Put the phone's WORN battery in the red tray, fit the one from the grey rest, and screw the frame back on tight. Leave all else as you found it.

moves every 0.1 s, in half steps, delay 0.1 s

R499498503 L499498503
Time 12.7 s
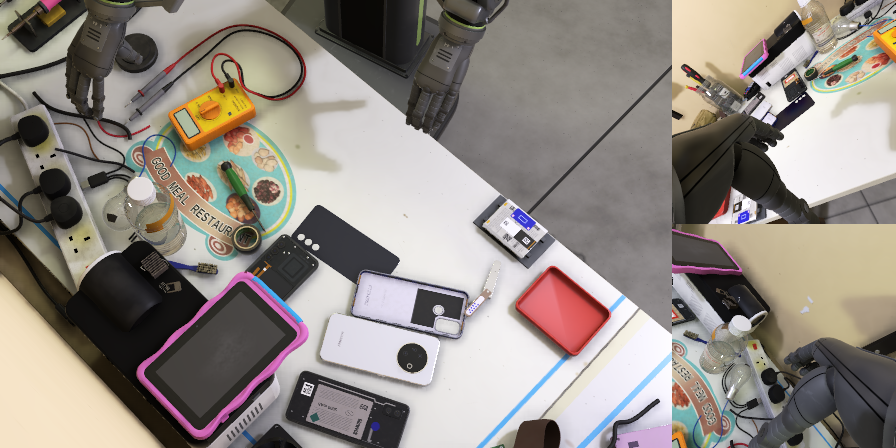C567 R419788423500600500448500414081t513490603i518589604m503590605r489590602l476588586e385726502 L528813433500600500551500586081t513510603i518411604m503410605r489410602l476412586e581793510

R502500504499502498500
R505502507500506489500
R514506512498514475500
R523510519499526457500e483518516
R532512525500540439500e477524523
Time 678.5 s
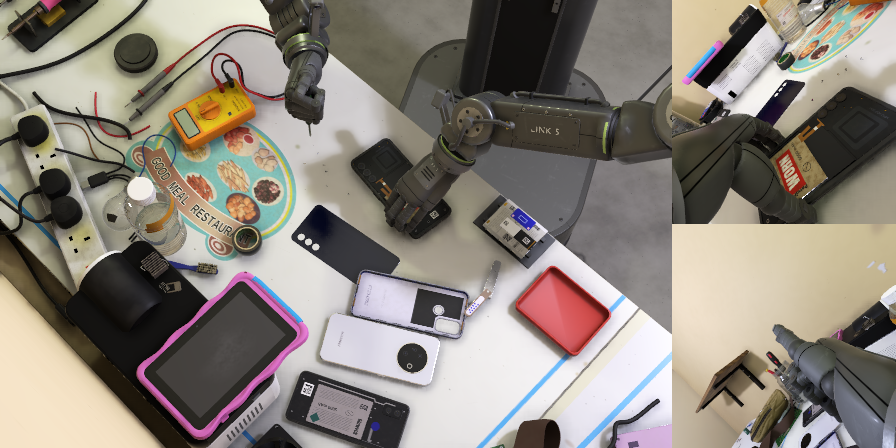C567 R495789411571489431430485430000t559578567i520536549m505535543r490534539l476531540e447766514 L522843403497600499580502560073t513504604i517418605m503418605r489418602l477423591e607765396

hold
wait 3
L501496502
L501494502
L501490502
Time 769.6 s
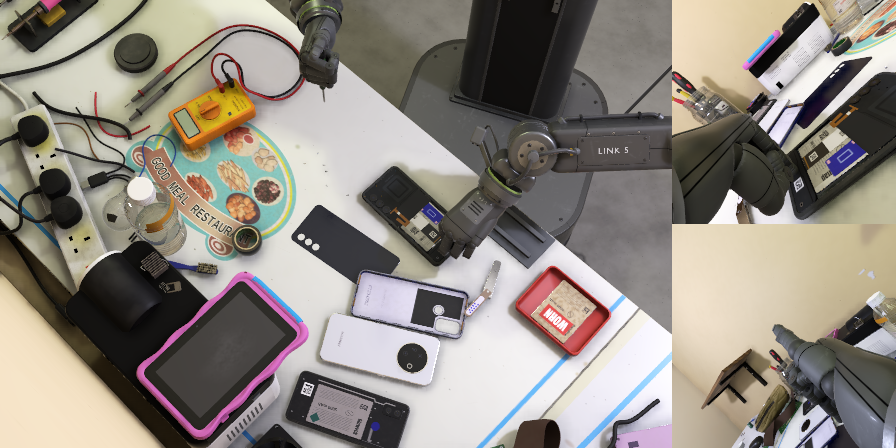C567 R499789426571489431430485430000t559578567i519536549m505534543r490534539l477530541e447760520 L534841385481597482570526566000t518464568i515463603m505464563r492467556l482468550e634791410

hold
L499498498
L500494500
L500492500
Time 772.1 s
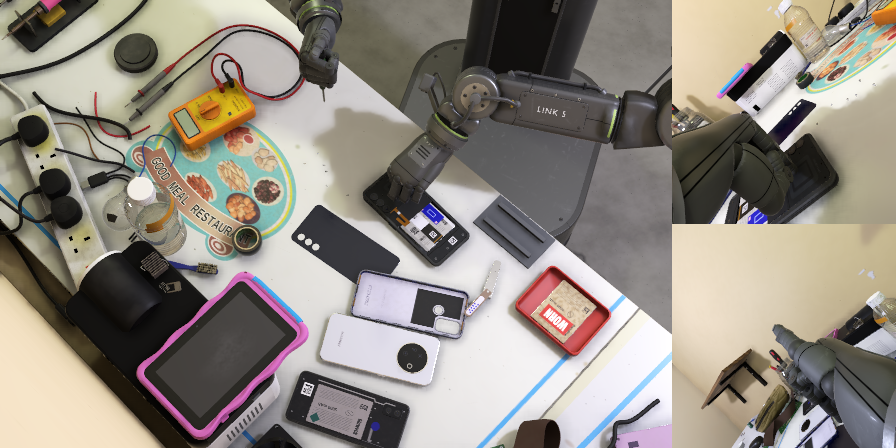C567 R499789426571489431430485430000t559578567i519536549m505534543r490534539l477530541e447760520 L517841407481597482570526566000t518464568i515463603m505464563r492467556l482468550e616799416

L500502500
L500498500
L500494500
L502490499i499498501
L503486501i499499501
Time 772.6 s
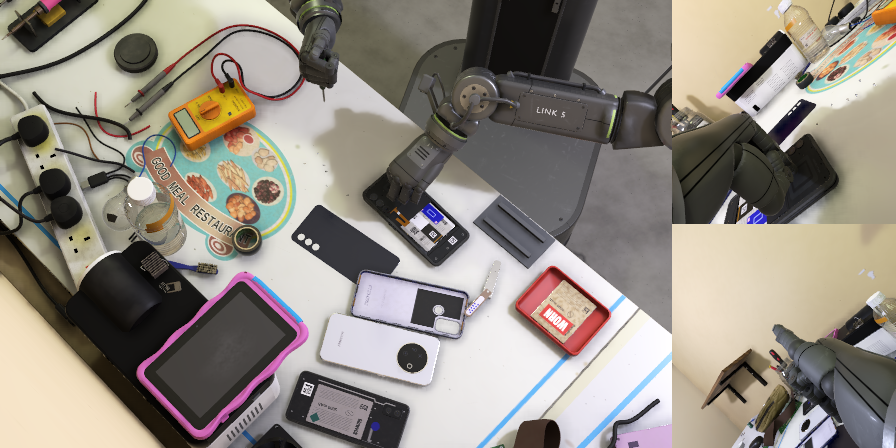C567 R499789426571489431430485430000t559578567i519536549m505534543r490534539l477530541e447760520 L516840406481597482570526566000t518464568i515463604m505464563r492467556l482468550e616799416

Li499499501
Li500498501
hold
hold
L518498486e514488488
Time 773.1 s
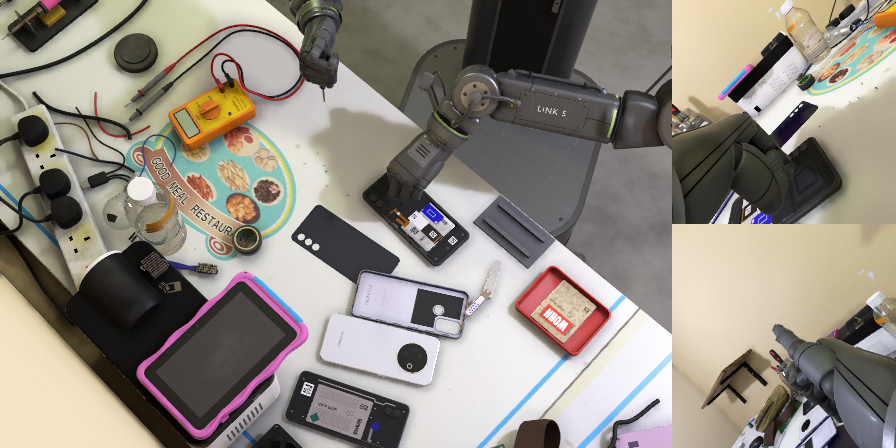C567 R499789426571489431430485430000t559578567i519536549m505534543r490534539l477530541e447760520 L516839407481597482570526566000t518463567i515460605m505464563r492467556l482468550e616799416

L533498471
L540500461
L539502464
L527508478
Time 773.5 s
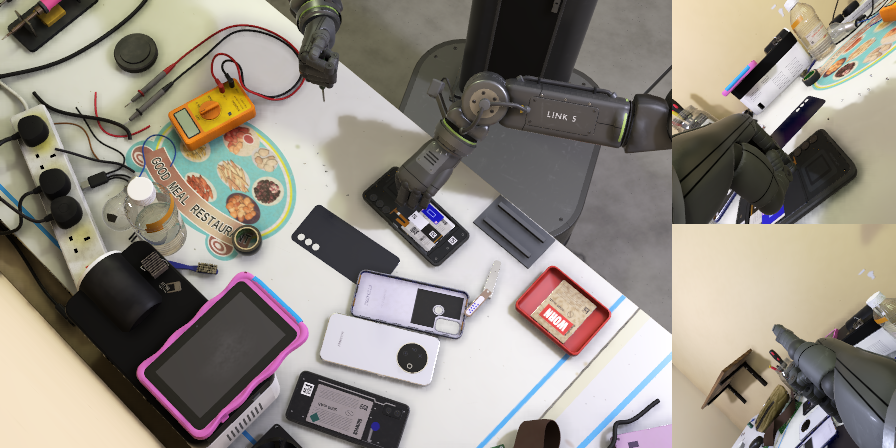C567 R499789426571489431430485430000t559578567i519536549m505534543r490534539l477530541e447760520 L521839402481597482570526566000t518463567i515460605m505464563r492467556l482468550e622796413

L515512489
L504514498
L503512501
L503510501
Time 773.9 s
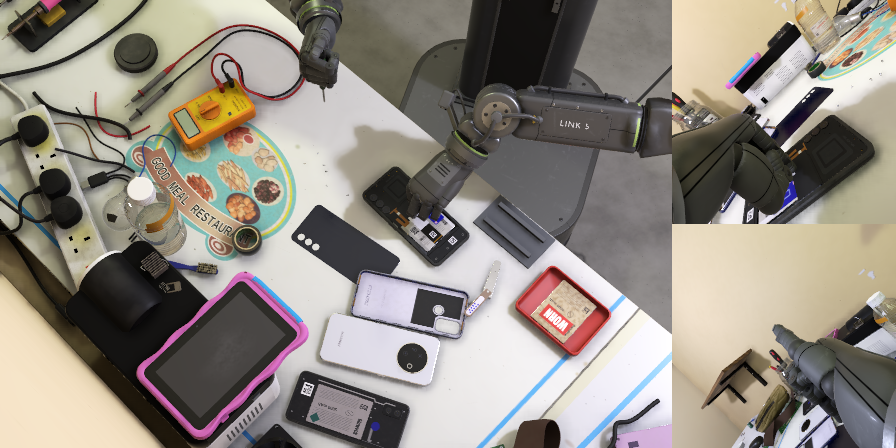C567 R499789426571489431430485430000t559578567i519536549m505534543r490534539l477530541e447760520 L523841400481597482570526566000t518463567i515460605m505464563r492467556l482468550e623797414

L503512501
L503514501
L503518501i499500500
L503522501
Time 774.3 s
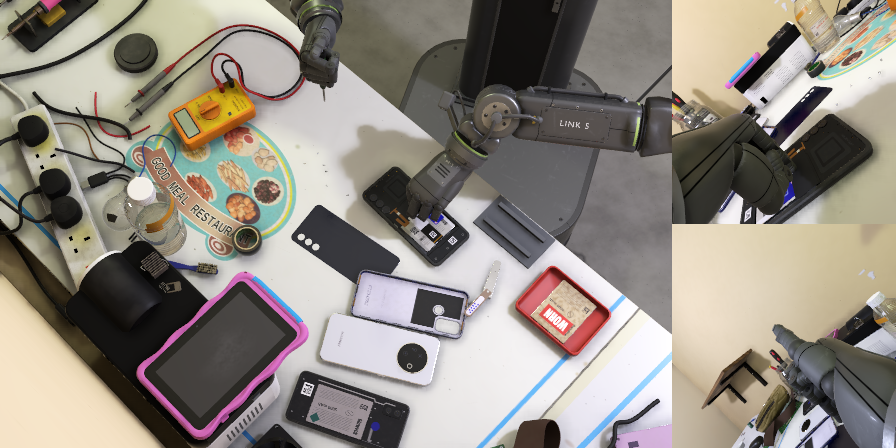C567 R499789426571489431430485430000t559578567i519536549m505534543r490534539l477530541e447760520 L523841400480596482570527566000t518463567i515460605m505464563r492467556l482468550e623797414

L502524499
L502528499
L502530499
L502532499
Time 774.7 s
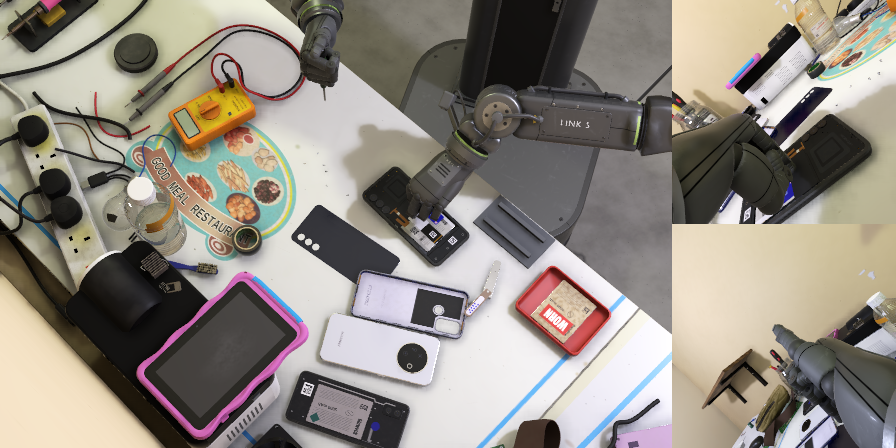C567 R500789426571489431430485430000t559578567i519536549m505534543r490534539l477530541e447760520 L523841400479596481570528566000t518463567i514460605m505464563r492467556l482468550e624797414

Li500499500
hold
hold
Li499500500
hold
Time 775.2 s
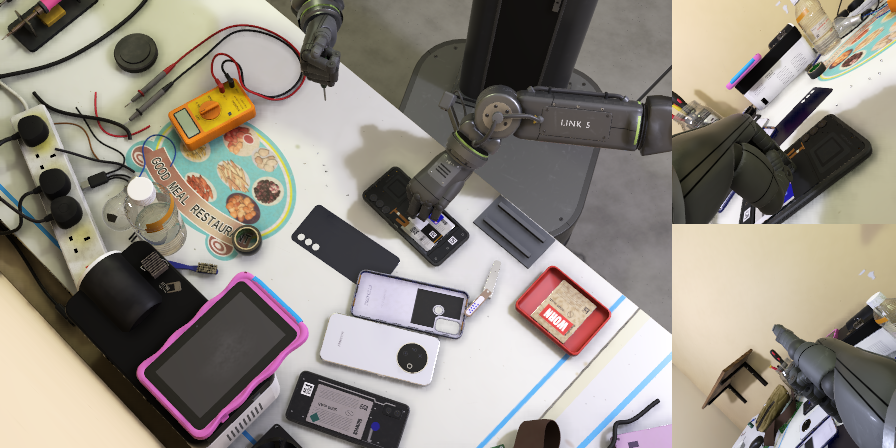C567 R500789426571489431430485430000t559578567i519536549m505534543r490534539l477530541e447760520 L523842400479596481570528566000t518463567i514460604m505464563r492467556l482468550e624797415

L503526501i500499500
L502520499
L502512499
L502504499
L503496501e497492493
L503484501
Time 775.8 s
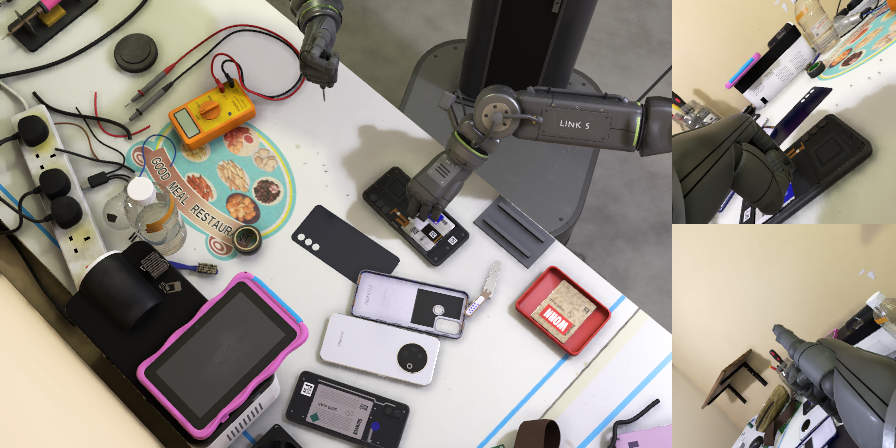C567 R499789426571489431430485430000t559578567i519536549m505534543r490534539l477530541e447760520 L523841400480596482570527566000t518463567i515461604m505464563r492467556l482468550e623797414

L503472501
L503464501i500499500
L503468501
L503480501i500499500
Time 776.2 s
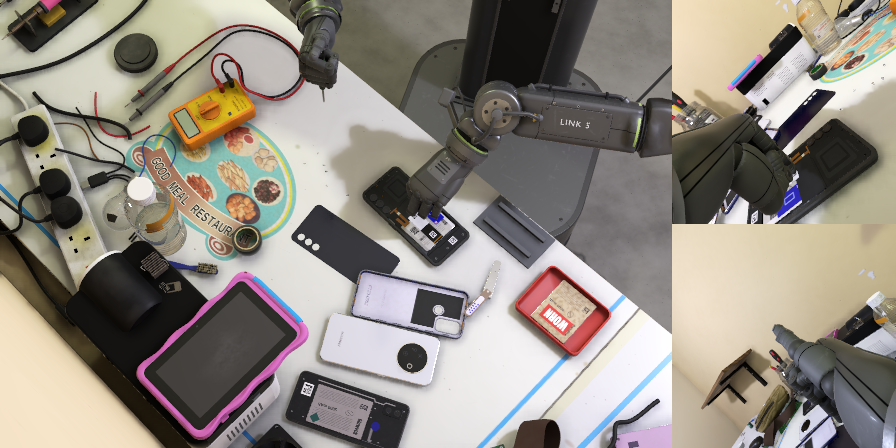C567 R499789426571489431430485430000t559578567i519536549m505534543r490534539l477530541e447760520 L523837400481597482570526566000t518463567i515462604m505464563r492467556l482468550e624795412

Li499500500
Li499500500
Li500499501
Li500498501
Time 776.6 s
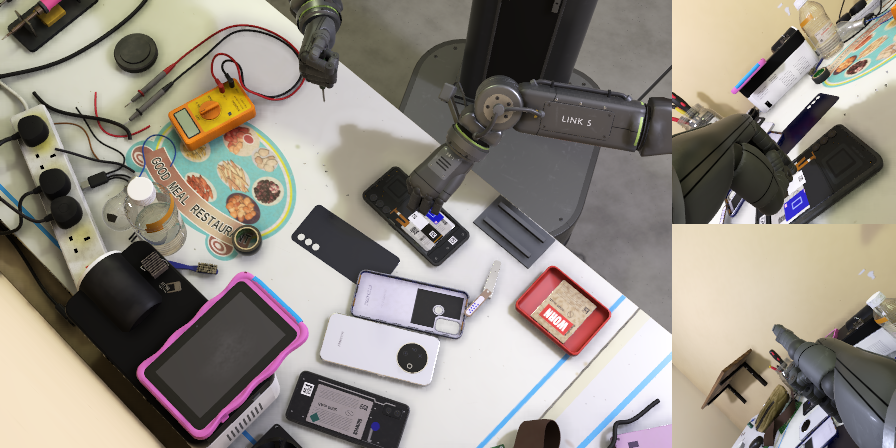C567 R499789426571489431430485430000t559578567i519536549m505534543r490534539l477530541e447760520 L523836400481597482570526566000t518463567i515462604m505464563r492467556l482468550e624795412

L504500498
L516504482
L528508464
L540512451
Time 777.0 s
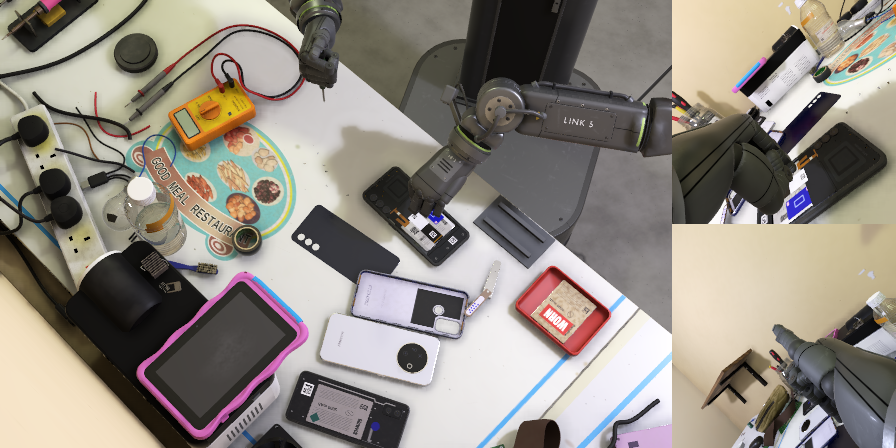C567 R499789426571489431430485430000t559578567i519536549m505534543r490534539l477530541e447760520 L525836397481597482570526566000t518463567i515460605m505464563r492467556l482468550e626794412

L543512447500502500500
L543512447e538476486
L541512448
L531514461
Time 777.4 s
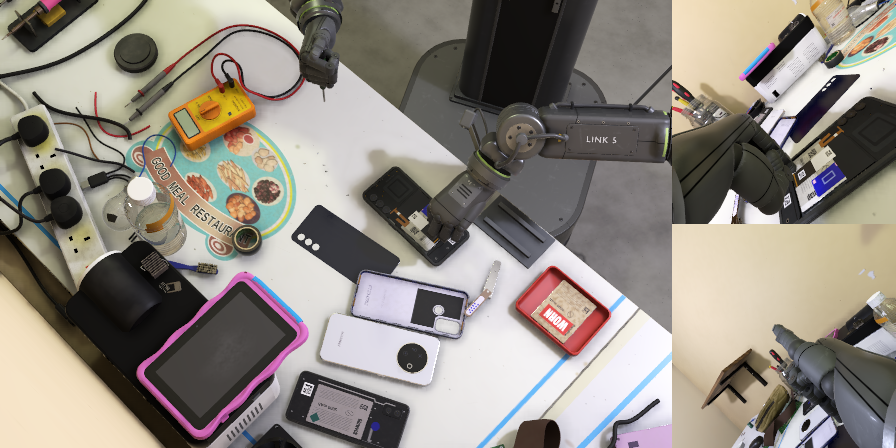C567 R499789426571489431430485430000t559578567i519536549m505534543r490534539l477530541e447760520 L532838388481597482571526566000t518463567i515460605m505464563r492467556l482468550e632790410

L520514476
L509512490
L504510498
hold
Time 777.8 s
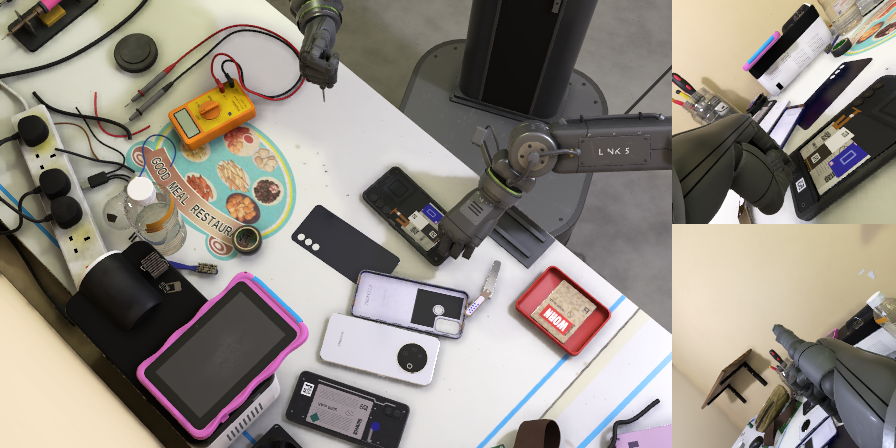C567 R499789426571489431430485430000t559578567i519536549m505534543r490534539l477530541e447760520 L534841384481597482571526566000t518463567i515460605m505464563r492467556l482468550e634790410

L503504503
L503498503
L503492503
L501488502
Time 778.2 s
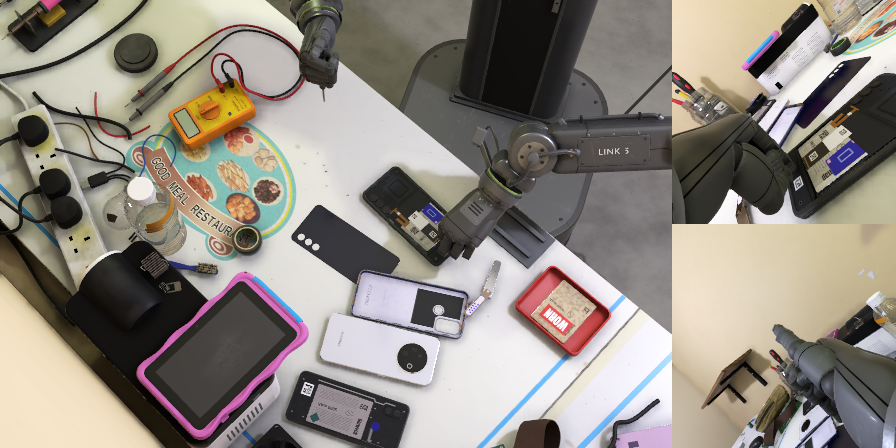C567 R499789426571489431430485430000t559578567i519536549m505534543r490534539l477530541e447760520 L535841385481597482571526566000t518463567i515460605m505464563r492467556l482468550e634790410

L498486505
L485490521
L473494539
L463496552
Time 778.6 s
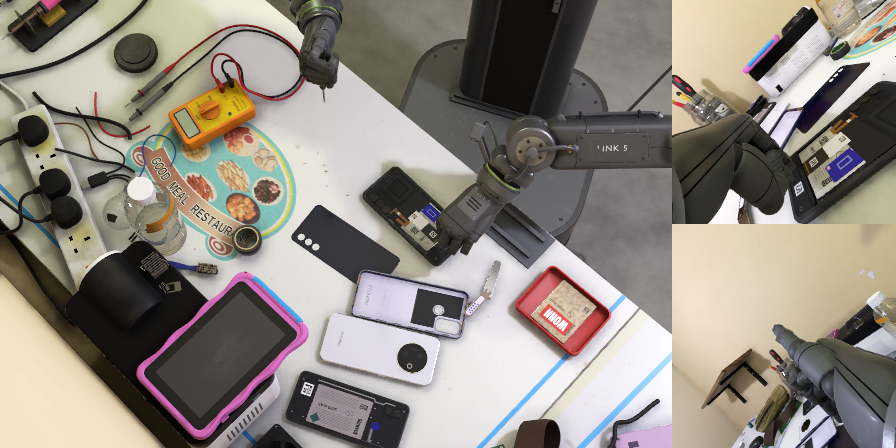C567 R499789426571489431430485430000t559578567i519536549m505534543r490534539l477530541e447760520 L532839388481597482571526566000t518463567i515460605m505464563r492467556l482468550e632791410

L460496556e460518508
L459496556
L462496553
L472496538
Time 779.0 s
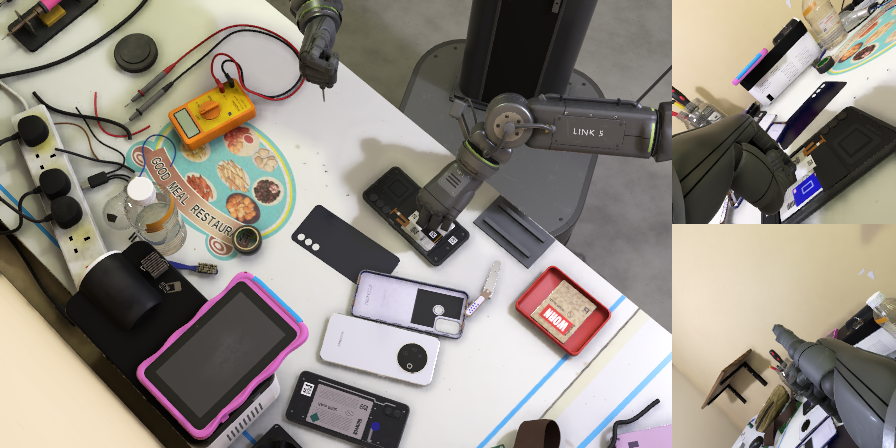C567 R499789426571489431430485430000t559578567i519536549m505534543r490534539l477530541e447760520 L525839397481597482571526566000t518463567i515460605m505464563r492467556l482468550e625794412

hold
hold
hold
L503500501
hold
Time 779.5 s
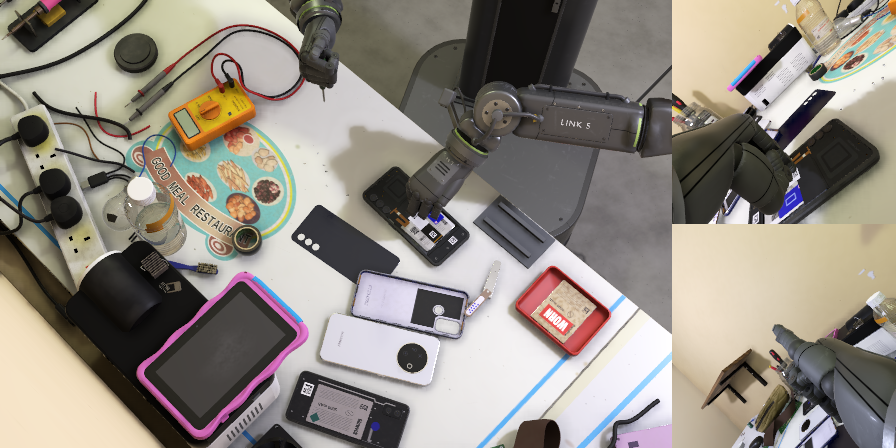C567 R499789426571489431430485430000t559578567i519536549m505534543r490534539l477530541e447760520 L523839399481597482571526566000t518463567i515460605m505464563r492467556l482468550e624795413

L510500492
L522500475
L533500460
L538500451
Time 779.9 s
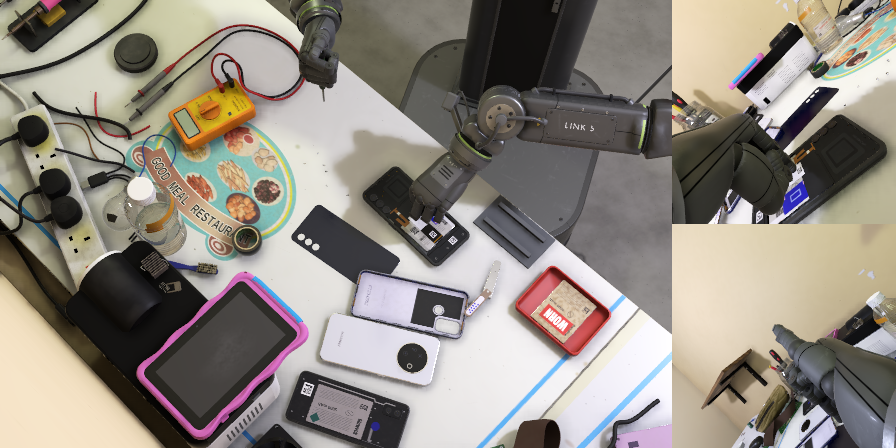C567 R499789426571489431430485430000t559578567i519536549m505534543r490534539l477530541e447760520 L526839396481597483571526566000t518463567i515460605m505464563r492467556l482468550e626794412

L541500448
L542502450e535476485
L536502457
L527506467
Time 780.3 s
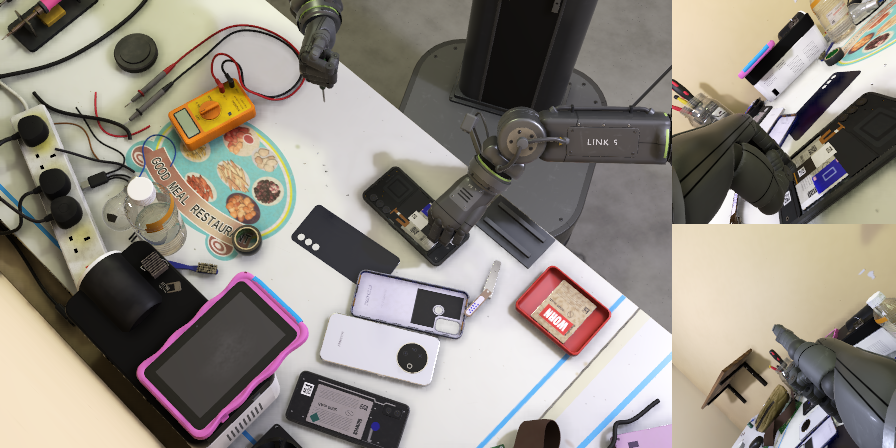C567 R499789426571489431430485430000t559578567i519536549m505534543r490534539l477530541e447760520 L532839387481597482571526566000t518463567i515460605m505464563r492467556l482468550e632791410

L517508480
L510510492
L504508498
L503508501
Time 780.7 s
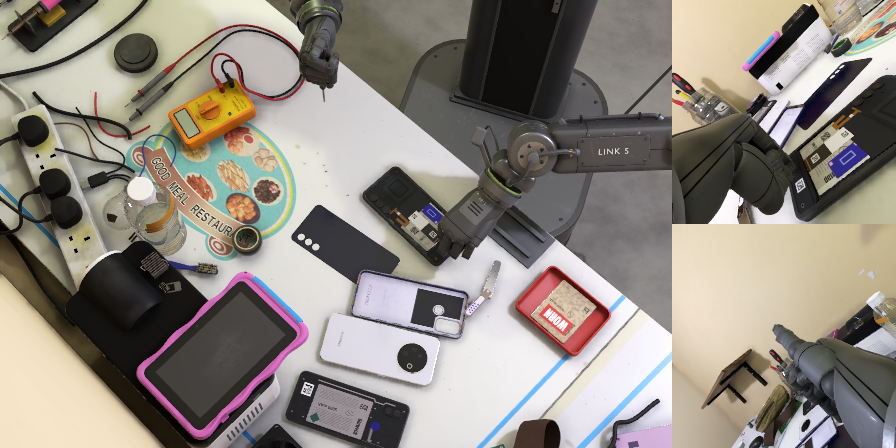C567 R499789426571489431430485430000t559578567i519536549m505534543r490534539l477530541e447760520 L534841384481597482571526566000t518463567i515460605m505464563r492467556l482468550e634790410

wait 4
Li499500500
L503502503
hold
hold
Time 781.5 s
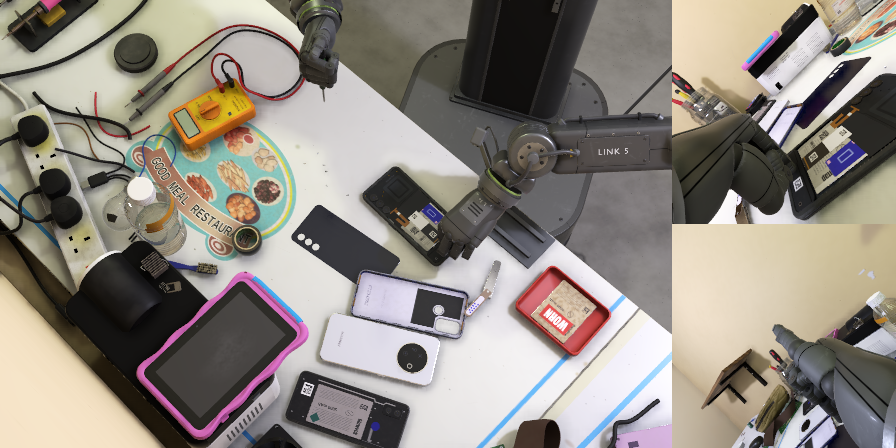C567 R499789426571489431430485430000t559578567i519536549m505534543r490534539l477530541e447760520 L534841385481597482571526566000t518463567i514459605m505464563r492467556l482468550e634790410

hold
L503496501
L503492501
L500488504
L494488511
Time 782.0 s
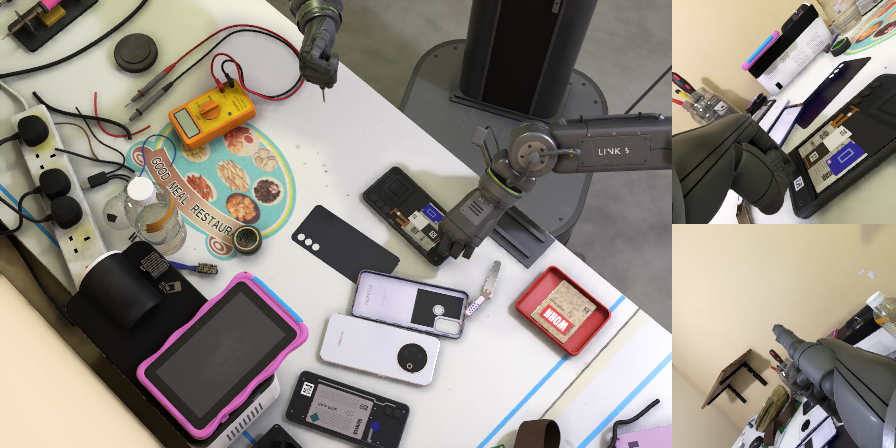C567 R499789426571489431430485430000t559578567i519536549m505534543r490534539l477530541e447760520 L534841385481597482571526566000t518463567i514459605m505464563r492467556l482468550e634790410

L483490527
L471494540
L464494550
L462496553
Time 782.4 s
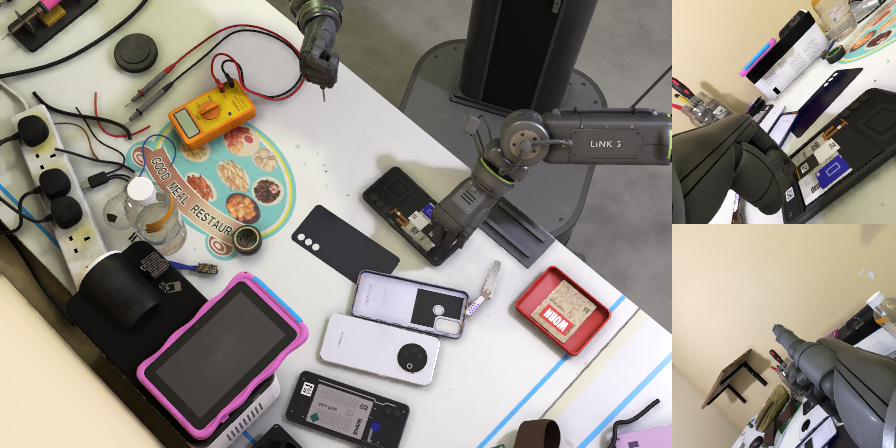C567 R499789426571489431430485430000t559578567i519536549m505534543r490534539l477530541e447760520 L530839390481597482571526566000t518463567i514460605m505464563r492467556l482468550e630792411

L462496553e460516508
L463496550
L474496537
hold
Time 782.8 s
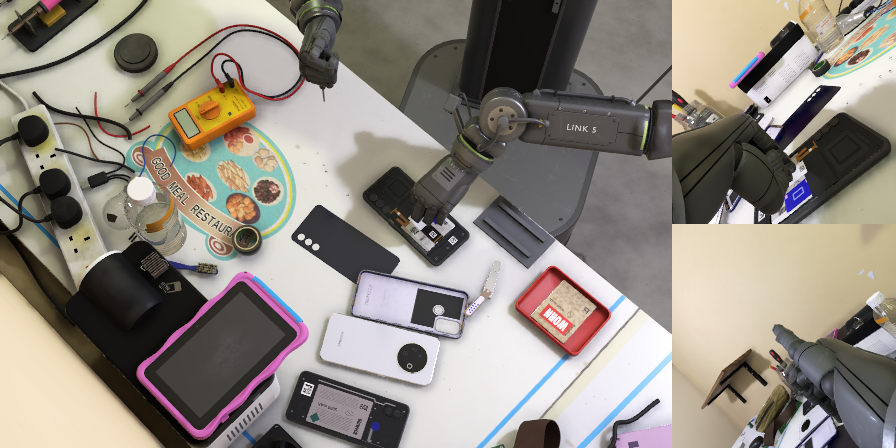C567 R499789426571489431430485430000t559578567i519536549m505534543r490534539l477530541e447760520 L524839399481597482571526566000t518463567i514460605m505464563r492467556l482468550e624795413

hold
hold
hold
Lt500500502i500498501
Lt499502515i498486503
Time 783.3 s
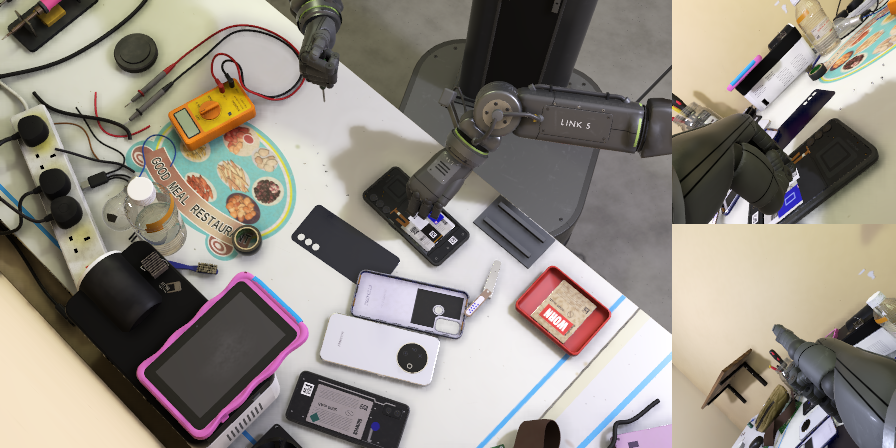C567 R499789426571489431430485430000t559578567i519536549m505534543r490534539l477530541e447760520 L523839399481597482571526566000t518463568i514459605m505464563r492467556l482468550e624795413

Lt497516532i498468503
Lt496536533i499459499
Lt496543519i500466496
Lt498530505l501499500
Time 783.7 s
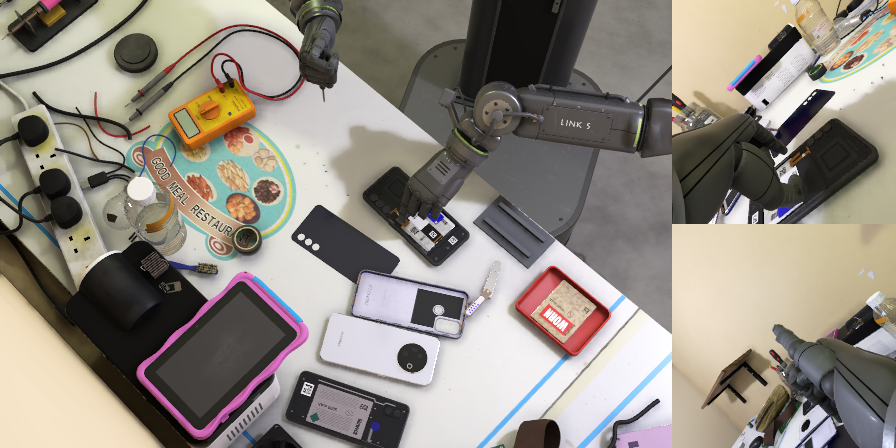C567 R499789426571489431430485430000t559578567i519536549m505534543r490534539l477530541e447760520 L523839399481597482571526566038t514492605i513420607m505464563r492467556l482468550e624795413

L503500501t499518498
Lt499515497
Lt499514496
Lt499512496
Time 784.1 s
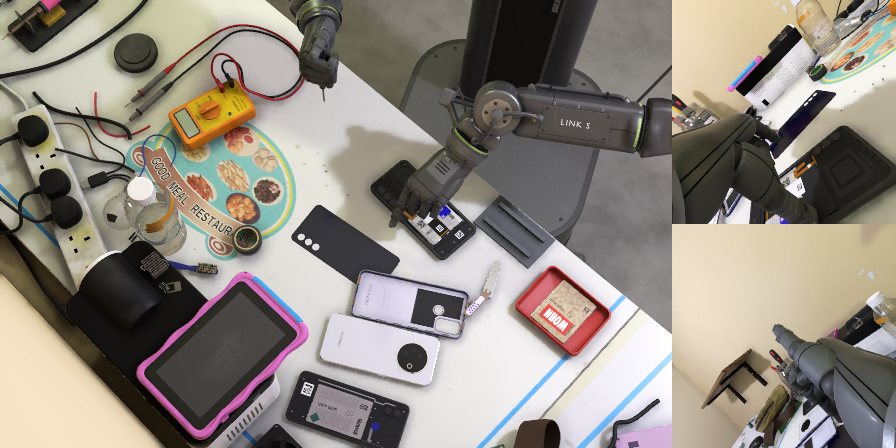C567 R499789426571489431430485430000t559578567i519536549m505534543r490534539l477530541e447760520 L523838399481597483571526566059t513509604i513411604m505464563r492467556l482467550e623795412

L501502502t499501500i500502501
R490510491500502500500 L483500501500514500500t500488502i500507501
R474524480500506500500 L461496499500530500500t500481502i500511501
R462536471500508500500 L440494497499542498500i500511501
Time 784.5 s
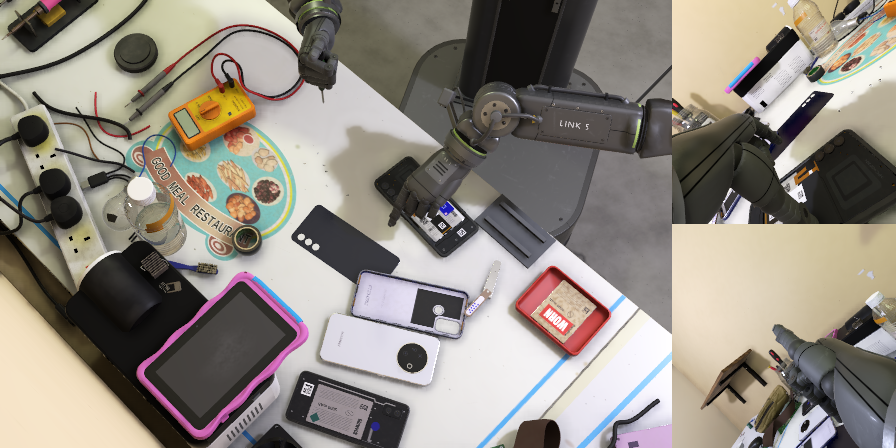C567 R497791425570489430429485431000t559578567i519536549m505534543r490534539l477530541e447761520 L520838400481597484575525561050t512504604i513419605m505464563r492467556l482467550e622794411

R457542466500510500500 L431492496499546498500t501487500i500512500
R457542466500510500500 L430490499501548497500t501488500i500512500e444448460
R458540468501510502500 L431490501502550499500t500486500i500511500e438438461
R468528476501508502500 L431490501502550499500t500487500i500512500
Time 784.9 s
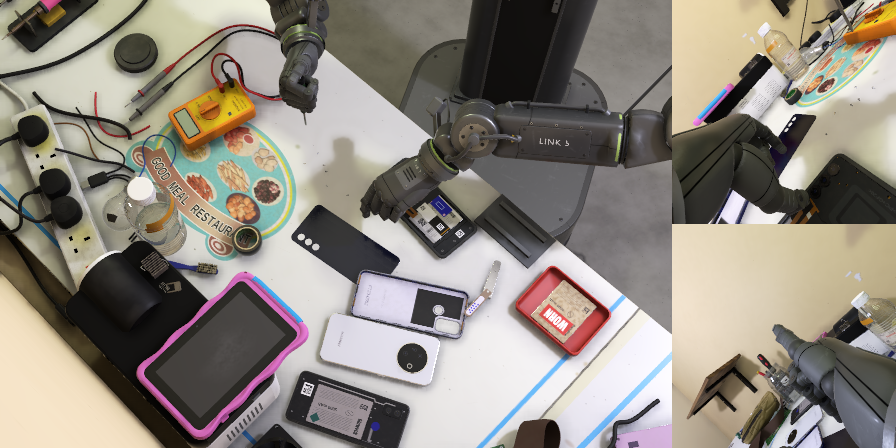C567 R489798418566489426425485435000t559578567i519536549m505534543r490534539l477530541e448767517 L508838399479597490590523537025t513486604i513434605m505464563r492467556l482467550e612786405

R484516487 L430490499502550499500t500491500i500512500
L430490499501550497500t500494500
L431488501501548497500t501493498i501510498m500500499r500500499
L440488497502542499500t500501500i500502500e391390494
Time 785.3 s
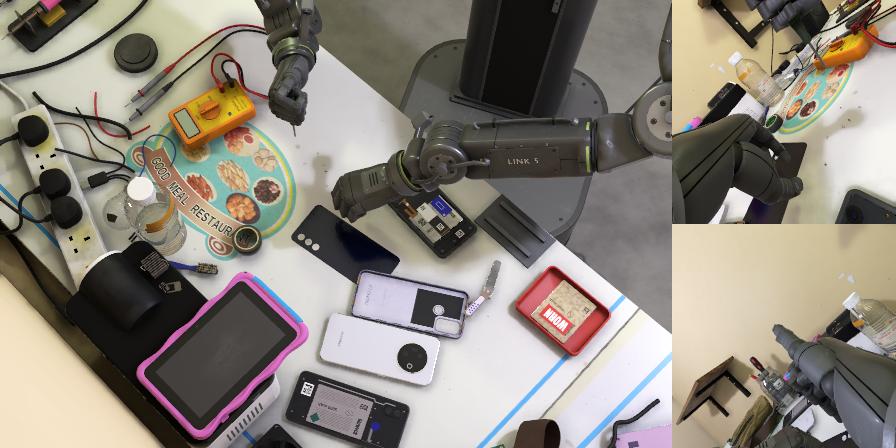C567 R487801416565489425424485437000t559578567i519536549m505534543r490534539l477530541e449768516 L496837400479598498597521509008t513476604i513446605m505464563r492467556l482467550e597771400

L450486489498532501500t500499500i500501500
L456484488498524501500t501486496i502514495m500500499r500499499l500500499
L464488496500522500500t500499500i499500500m500500501r500500501l500500501
L480494504502518499500t500495499i500505499m500499500r500499500l500501500
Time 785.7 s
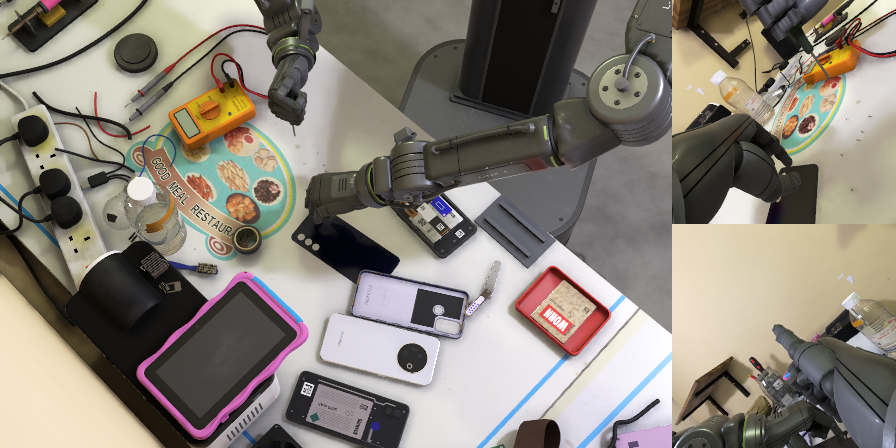C567 R487801417565489425424485437000t559578567i519536549m505534543r490534539l477530541e449768516 L487835398479598501598521492000t514468602i514455603m505464562r492466555l482467549e586766403

Lt502485494i503514494m500500498r500500498l500500498
Lt499504501i499495501m500500501r500500501l501500500
Lm500500501r500500501l500500501
hold
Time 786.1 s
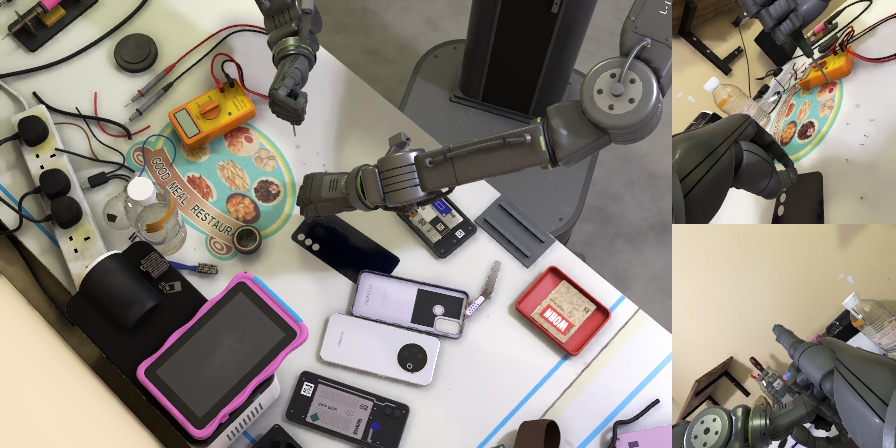C567 R487801417565489425424485437000t559578567i519536549m505534543r490534539l477530541e449768516 L486835399480598503597520487001t513471603i513451604m505463562r492466555l482467550e585769404

hold
Lt500501501
hold
L503498503
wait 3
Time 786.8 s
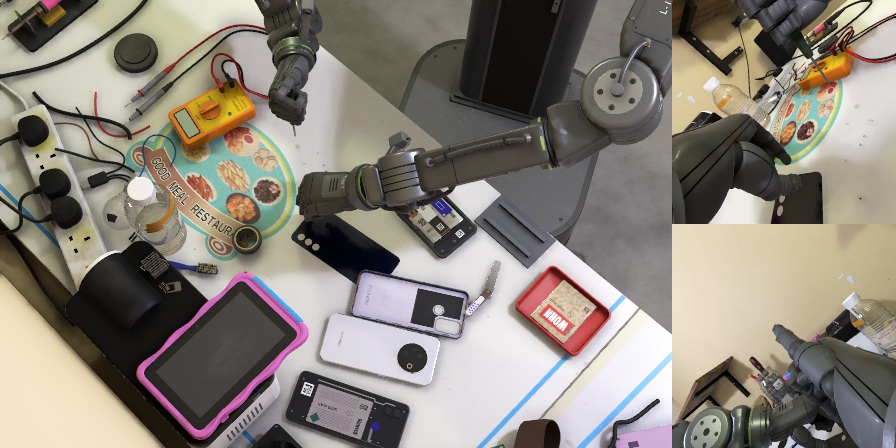C567 R487801417565489425424485437000t559578567i519536549m505534543r490534539l477530541e449768516 L486835399480598503597520487006t512474605i513448605m505463562r492466556l482467550e585769404

R513518490500510500500 L481502512498522501500
R526538478500520500500 L466508523500542500500
R533554471500526500500 L469510528501540502500
R533556471500526500500 L484506520503524501500
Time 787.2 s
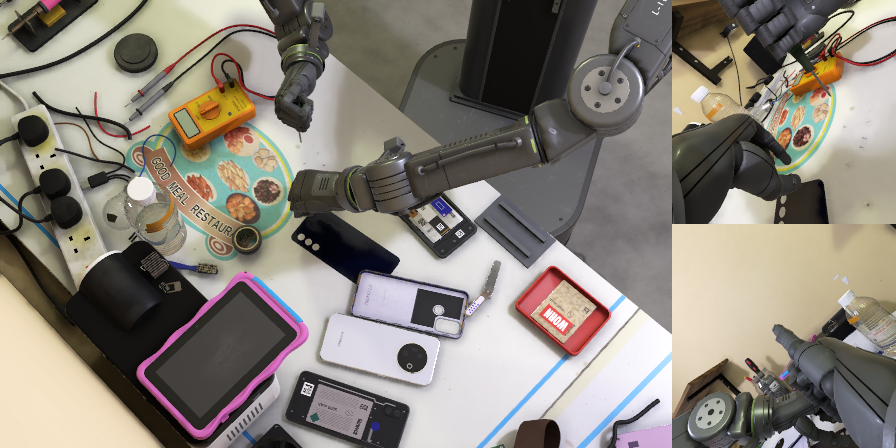C567 R490806413558489419419485444000t559578567i519536549m505534543r490534539l477530541e452776514 L481836402481598506594520471006t512474605i513448605m505463562r492466556l482467550e578774411

R530546479500520500500
R526532485
R517520493
R508514499
